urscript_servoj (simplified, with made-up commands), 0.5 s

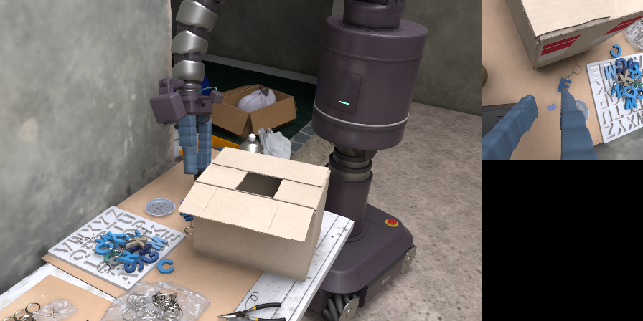R joints -3 24 23 18 18 12 17, 610 -88 116, 23 34 -91, 92 23 31, 43. Torso joints 107. Camera 1238 695 689, -63 -61 -48, -72 69 5
servoj([-0.0572, 0.4122, 0.4040, 0.3194, 0.3152, 0.2020, 0.2967])
rq_move(162)
set_torso([0.107])

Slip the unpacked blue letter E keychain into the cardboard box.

servoj([-0.1932, 0.4881, 0.4675, 0.2569, 0.6644, 0.2643, 0.3726])
